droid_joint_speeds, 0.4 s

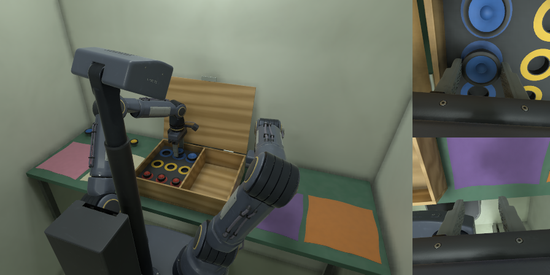R joints -13 -7 -9 110 -21 79 8, 325 -279 193, 0 0 -100, 1 -100 0, 48. L joints -10 38 6 79 -25 70 -65, 537 138 95, 1 0 -100, -100 0 -1, 53. Torso joints 392. Base. Camera -417 -340 846, 79 28 -54, 34 -94 0

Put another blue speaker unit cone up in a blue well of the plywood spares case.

[0.00, 0.00, 0.00, 0.00, 0.00, 0.00, 0.00, 0.57, 0.01, 0.02, -0.01, 0.04, -0.01, -0.06, 0.01, 0.56, 0.000, 0.000, 0.000, 0.000]
